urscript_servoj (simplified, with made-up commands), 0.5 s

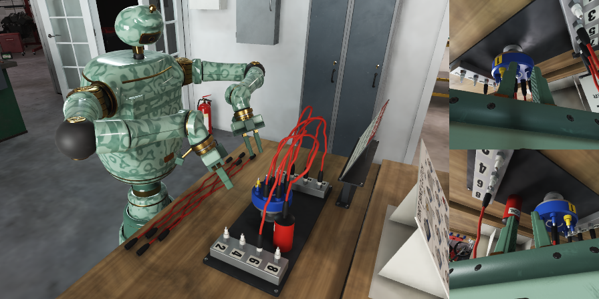R joints 104 47 -102 120 86 -78 60, 509 -158 199, 48 14 -87, -62 75 -22, 24. L joints 94 38 -92 120 84 -86 64, 488 84 188, 46 -21 -86, 70 68 20, 24. Torso joints 339. Base. Camera 897 -833 709, -45 77 -46, 87 50 -2
right: servoj([1.8116, 0.8205, -1.7781, 2.0955, 1.5009, -1.3673, 1.0386])
right: rq_move(200)
left: servoj([1.6347, 0.6589, -1.6117, 2.0986, 1.4654, -1.4998, 1.1141])
left: rq_move(200)
set_torso([0.339])
set_base([0.000, 0.000, 0.0000])

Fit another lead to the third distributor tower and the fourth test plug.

right: servoj([1.9048, 0.7774, -1.8752, 2.1639, 1.8077, -1.6028, 0.9144])
right: rq_move(87)
left: servoj([1.7306, 0.7183, -1.7113, 2.1292, 1.7627, -1.6947, 0.8893])
left: rq_move(85)
set_base([0.000, 0.000, 0.0002])
